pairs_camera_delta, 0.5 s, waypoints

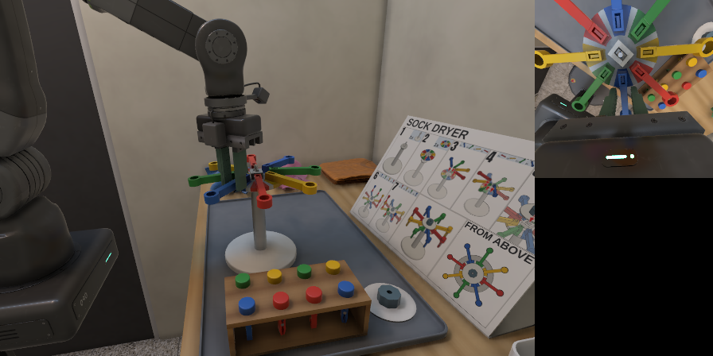R -62 6 527, 5 93 36, 81 17 -56, 25. Base. Camera 396, -4 -93 -36

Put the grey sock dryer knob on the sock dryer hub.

position x=+3 y=-17 z=-7 rotation rx=-0.3 ry=-0.1 rz=-0.1 | base forward=+0 left=+0 turn_left=+0.0
